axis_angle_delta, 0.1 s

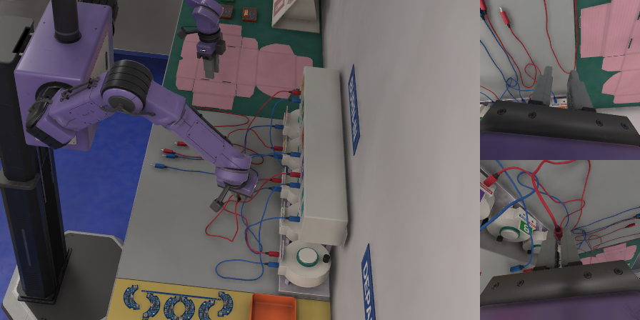R 535 -194 994, 14 42 -89, -95 31 0, 11. L 406 311 999, 13 -4 -99, 31 95 0, 27. Base. Camera 500 -1442 2329, 1 72 -70, 99 7 9

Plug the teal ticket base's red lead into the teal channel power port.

right position: 2.4 -1.5 1.0; rotation: 0.10 -0.07 -0.99 27.2; gripper: 0.0
left position: 0.0 0.0 0.0
base: 0.0 0.0 0.0
